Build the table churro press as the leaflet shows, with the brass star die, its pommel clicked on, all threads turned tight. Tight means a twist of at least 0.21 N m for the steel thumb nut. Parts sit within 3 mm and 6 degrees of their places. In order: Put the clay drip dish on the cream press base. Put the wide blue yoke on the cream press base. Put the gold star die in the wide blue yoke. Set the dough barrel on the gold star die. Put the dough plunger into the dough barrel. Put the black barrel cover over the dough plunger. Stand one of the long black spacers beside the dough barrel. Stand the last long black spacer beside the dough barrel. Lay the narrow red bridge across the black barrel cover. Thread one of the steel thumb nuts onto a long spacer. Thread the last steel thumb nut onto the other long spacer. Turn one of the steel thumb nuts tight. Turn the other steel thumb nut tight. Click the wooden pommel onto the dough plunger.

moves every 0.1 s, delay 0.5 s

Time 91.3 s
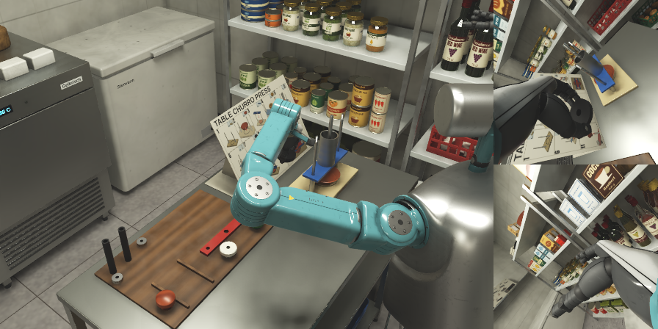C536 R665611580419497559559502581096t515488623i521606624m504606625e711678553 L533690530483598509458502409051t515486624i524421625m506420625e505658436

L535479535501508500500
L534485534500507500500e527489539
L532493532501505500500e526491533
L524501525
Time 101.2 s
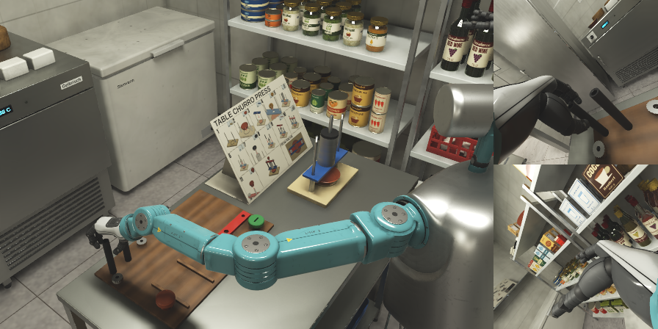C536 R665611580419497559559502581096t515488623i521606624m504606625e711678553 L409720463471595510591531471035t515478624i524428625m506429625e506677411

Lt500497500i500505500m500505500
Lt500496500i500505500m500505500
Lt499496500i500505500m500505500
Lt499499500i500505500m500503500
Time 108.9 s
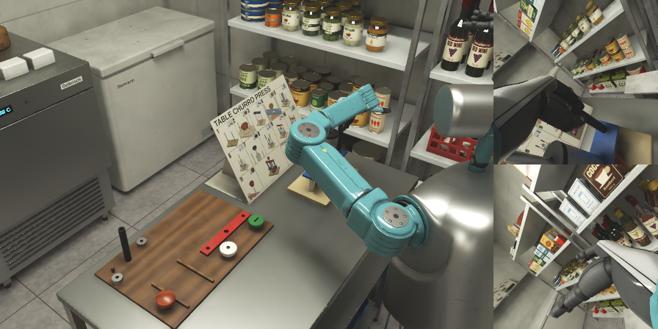C536 R665611580419497559559502581096t515488623i521606624m504606625e711678553 L581700580493598520520521404011t515468624i524443625m506441626e538661494

Lt499500500i500501500m500501500
Lt500501500i500499500m500499500
Lt500501500i500498500m500498500
Lt500502500i500497500m500498500
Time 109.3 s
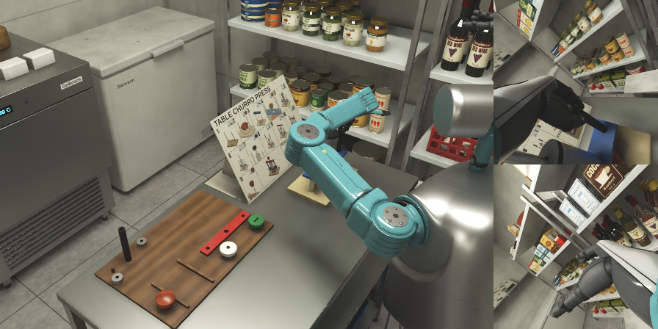C536 R665611580419497559559502581096t515488623i521606624m504606625e711678553 L581701580493598520520521404011t516468624i524443625m506441625e538661494

Lt500502500i500497500m500497500
Lt500508500i500490500m500490500
Li500489501m500490500
Li500490501
hold
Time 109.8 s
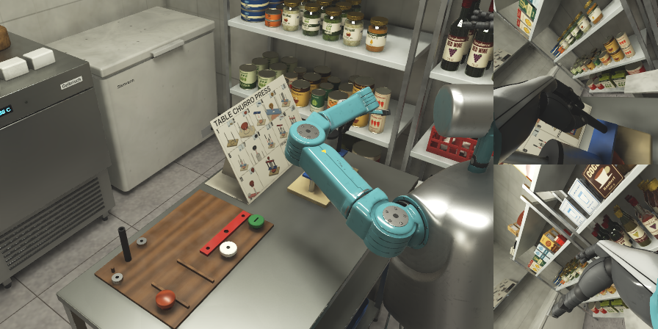C536 R665611580419497559559502581096t515488623i521606624m504606625e711678553 L581701580493598520520521404014t516470624i524442625m506440626e538661494

hold
hold
L500495500
L499486500m501500499e502488498
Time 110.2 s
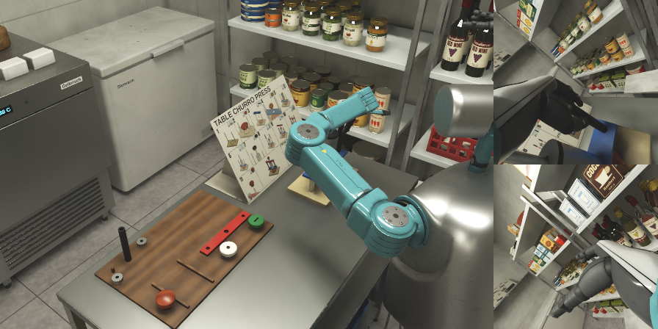C536 R665611580419497559559502581096t515488623i521606624m504606625e711678553 L582701580493598520520521404025t516474624i524436625m506434626e538661494

L499474500500500501500e504484498
L500462500e506481498
L498459499e505481497
L492463498e501482494
L480471495501500500500
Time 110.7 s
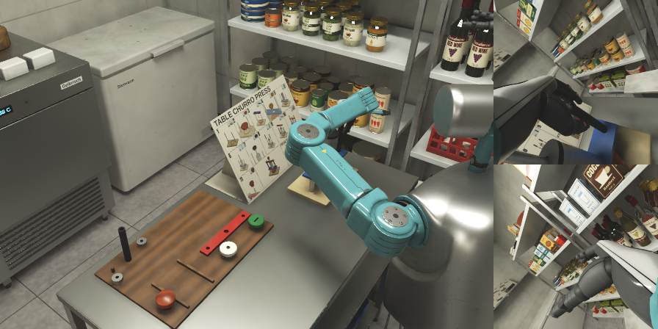C536 R665611580419497559559502581096t515488623i521606624m504606625e711678553 L581700580493598520520521404035t515478624i524429626m506428626e538661494

L465476492504499501500
L454483488506498501500
L449488485508497500500
L449493482508497499500
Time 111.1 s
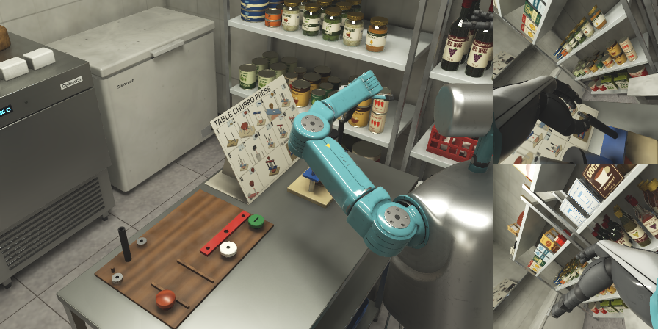C536 R665611580419497559559502581096t515488623i521606624m504606625e711678553 L581686580493598520520521404035t515478624i524429626m507429625e540653493

L449497480507496499500e468508465
L449500479505494500500e473506465
L450501477503493501500e478506467
L453503475501493501500e480506467
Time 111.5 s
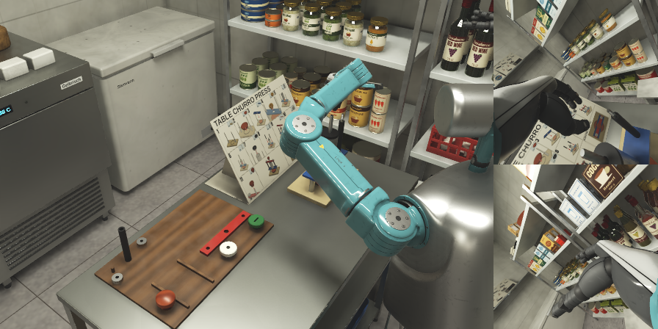C536 R665611580419497559559502581096t515488623i521606624m504606625e711678553 L568676577491597525521526406035t515478624i524429626m507429625e532651486

L454505472499493501500
L455507469498493501500
L457509468498492501500
L459510467499492501500
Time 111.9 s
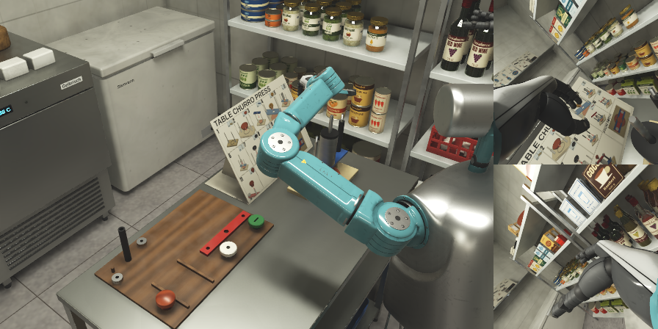C536 R665611580419497559559502581096t515488623i521606624m504606625e711678553 L546674570491594534527535410035t515478624i524429626m507429625e518654472

L460510465499492501500
L460511464498493501500
L461512465498493501500e494508464
L461512465499492501500
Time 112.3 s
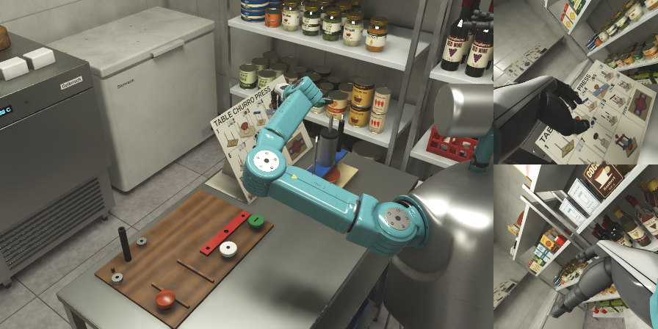C536 R665611580419497559559502581096t515488623i521606624m504606625e711678553 L525676559486593533536536414035t515478624i524429626m507429625e510658458

L461512465499492501500
L460513465498493501500
L459512466498493501500
L459511466499492502500
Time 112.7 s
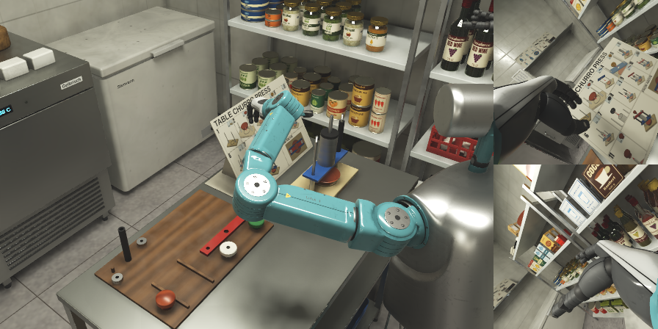C536 R665611580419497559559502581096t515488623i521606624m504606625e711678553 L507680545481594530545535418035t515478624i524429626m507429625e505663443

L459511466499492502500
L459510467499492501500
L458511467499492501500
L458511467499493502500
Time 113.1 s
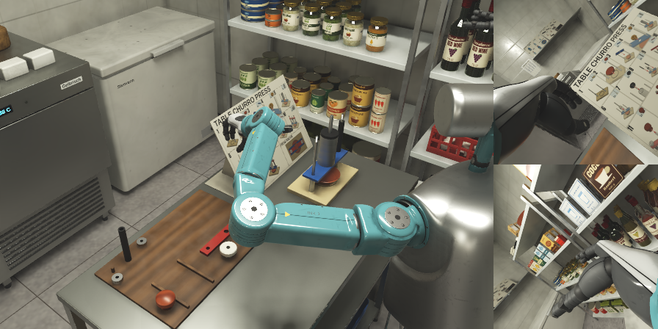C536 R665611580419497559559502581096t515488623i521606624m504606625e711678553 L490685530477594526553535422035t515478624i524429626m507429625e503667428

L458511467499493502500
L458510467500493501500
L459510467500493500500
L459510466501493499500
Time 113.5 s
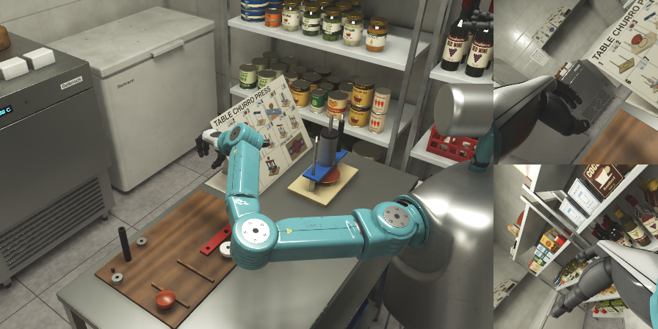C536 R665611580419497559559502581096t515488623i521606624m504606625e711678553 L472690516472594522561535428035t515478624i524429626m507429625e504671417

L458511466502494497500
L458512466502496496500
L458512465502497495500
L460513466502497496500
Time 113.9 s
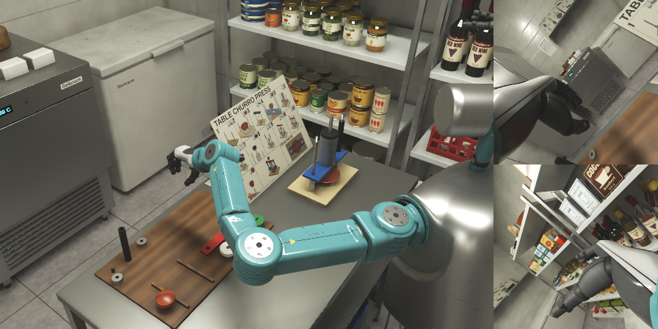C536 R665611580419497559559502581096t515488623i521606624m504606625e711678553 L453694503468593518567535435035t515478624i524429626m507429625e506674410

L463514469501498497500
L470514475
L480513484
L490510491
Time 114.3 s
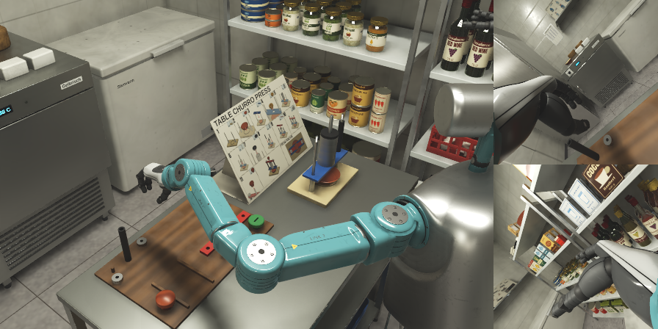C536 R665611580419497559559502581096t515488623i521606624m504606625e711678553 L435699489471594517574533441035t515478624i524429626m507429625e507675407

L496505497
hold
hold
hold
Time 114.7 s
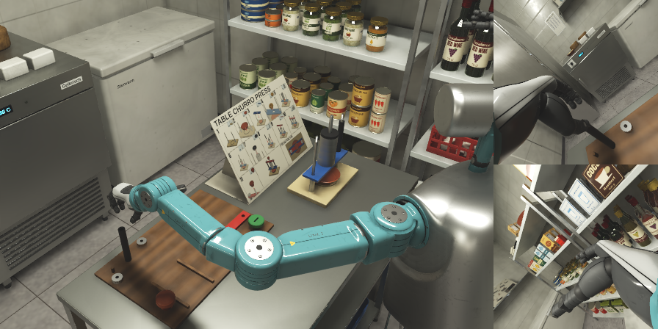C536 R665611580419497559559502581096t515488623i521606624m504606625e711678553 L420705476476595518577530443035t515478624i524429626m507429625e506675409

L501508500500499500500
L501515500501499500500
L501520499
L500521500
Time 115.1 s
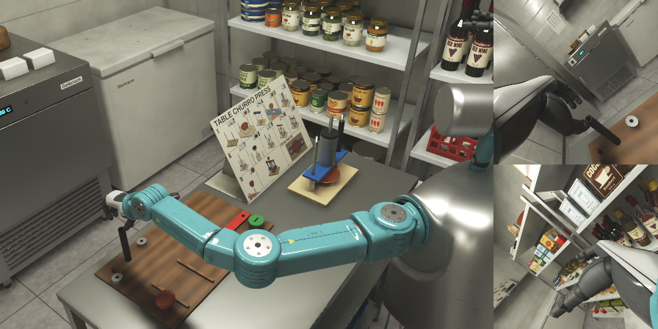C536 R665611580419497559559502581096t515488623i521606624m504606625e711678553 L417708474475595518577531443035t515478624i524429626m507429625e506675410

L500519500
L500515500
L500510500
L500507500
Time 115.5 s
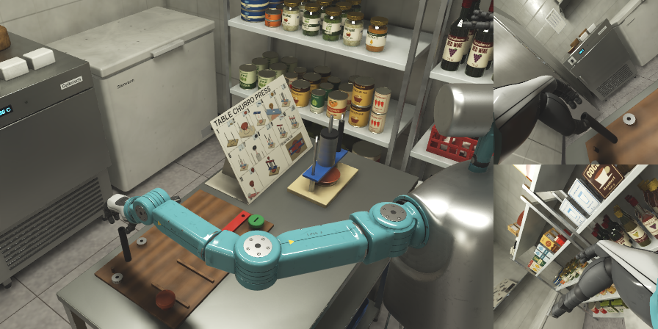C536 R665611580419497559559502581096t515488623i521606624m504606625e711678553 L417712474475595518577531444035t515478624i524429626m507429625e506676410

hold
L500501500
hold
hold
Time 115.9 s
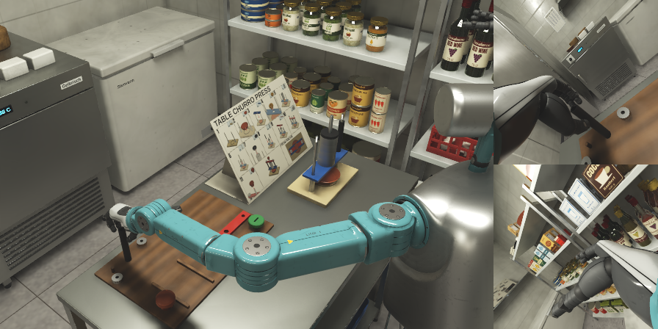C536 R665611580419497559559502581096t515488623i521606624m504606625e711678553 L417719474475595518577531444035t515478624i524429626m507429625e506676409

Lt500495500i500506499m500504500
hold
Li500506500m500504500
Lt499496500i500504500m500504500
Lt499496500i500504500m500504500
Li500505500m500504500
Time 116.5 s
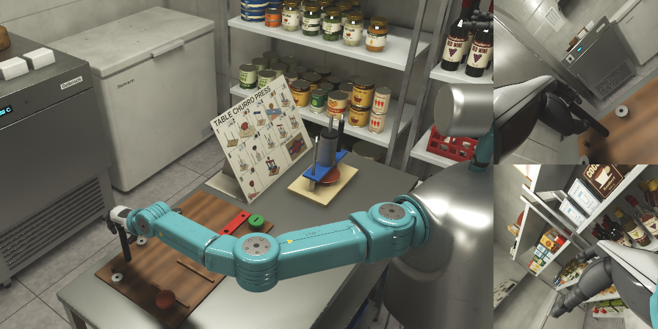C536 R665611580419497559559502581096t515488623i521606624m504606625e711678553 L417720474475595518577531444035t515478624i524429626m507429625e506677410

Lt500496500i500504500m500504500
Lt500496500i500504500m500504500
Lt500496500i500505500m500504500
Lt500501500i500505500m500504500
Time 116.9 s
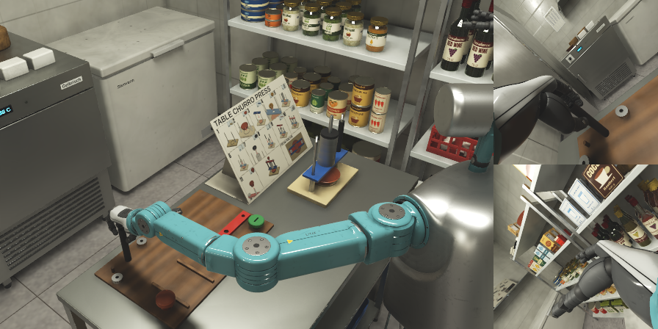C536 R665611580419497559559502581096t515488623i521606624m504606625e711678553 L417720474475595518577531444023t515473624i524436625m507434625e506677410

Lt501496499i499501499m500501499
Lt501489497i498503498m499503498
L500501500t502481494i498505497m499505497
Lt502481494i498508497m499507497
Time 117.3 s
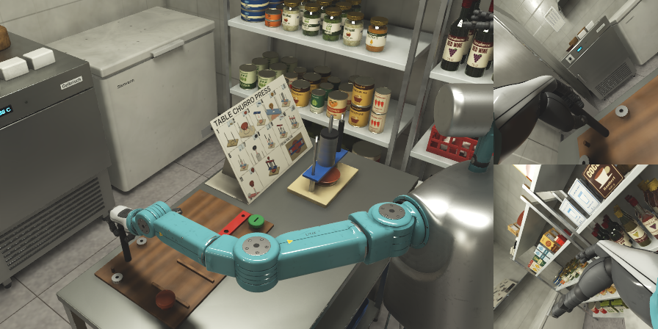C536 R665611580419497559559502581096t515488623i521606624m504606625e711678553 L417720474475595518577531444015t515469624i524440625m507438625e506677410

L500495500i499509497m500508497
L500486500t502484495
L503478502
L509475506i498509497
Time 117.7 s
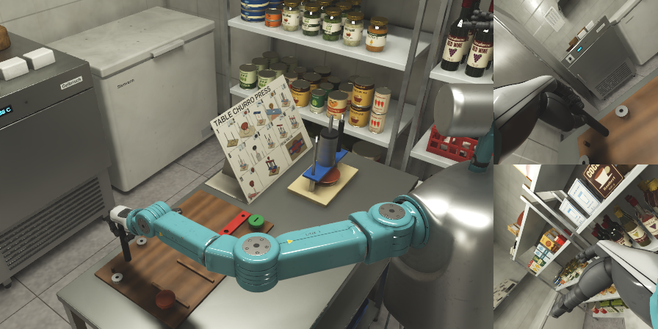C536 R665611580419497559559502581096t515488623i521606624m504606625e711678553 L417720474475595518577531444013t515468624i524441625m506439625e506677410

L519475511500501500500
L531475517500502500500
L540477522500504499500
L543480524499506499500
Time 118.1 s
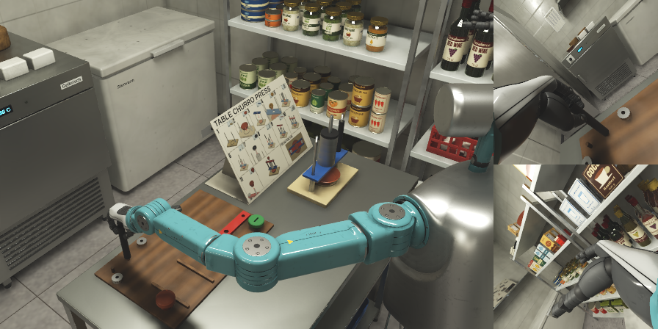C536 R665611580419497559559502581096t515488623i521606624m504606625e711678553 L417717474475595518577531444011t515466624i524442625m506440625e506676409

L544482525499508499500
L545482525499509499500
L544482525500510498500
L544483525500511498500
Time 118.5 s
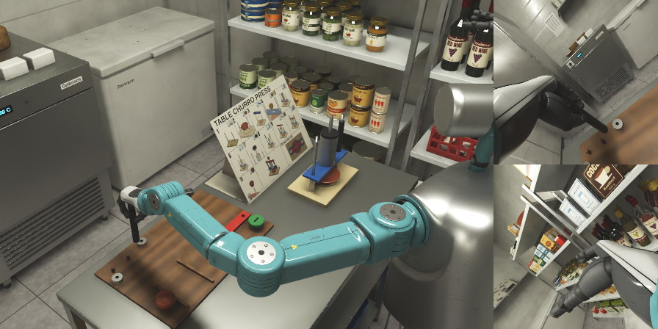C536 R665611580419497559559502581096t515488623i521606624m504606625e711678553 L427706479475595519576531443011t515467624i524442625m507440625e507675405

L544483526499512499500
L545482525499512499500
L545481525499512498500
L544481525499512498500
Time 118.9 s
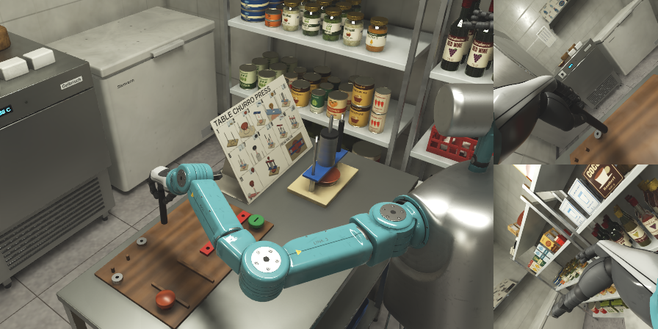C536 R665611580419497559559502581096t515488623i521606624m504606625e711678553 L447698489478595520569530434011t515467624i524442625m507440625e509675402

L544482525499511499500
L544483525499511499500
L544483526499511499500
Re500500500 L544482526499512499500e494491524
